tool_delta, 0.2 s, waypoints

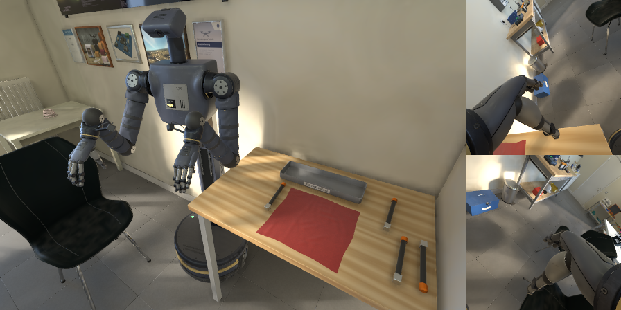R -577 504 736, 0 100 0, -34 0 -94, 96, tips 15 -12 123, 21 106 124, 4 106 125, -13 107 122, -28 104 102. L -208 524 703, 0 100 0, 34 0 94, 96, tips 15 12 123, 21 -106 124, 4 -106 125, -13 -107 122, -28 -104 102. Base. Camera 734, -3 52 85, 100 6 0

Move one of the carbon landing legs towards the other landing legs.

R500499499500500500500t500500500i500500500m500500500r500500500l500500500 L500500501 B507501646
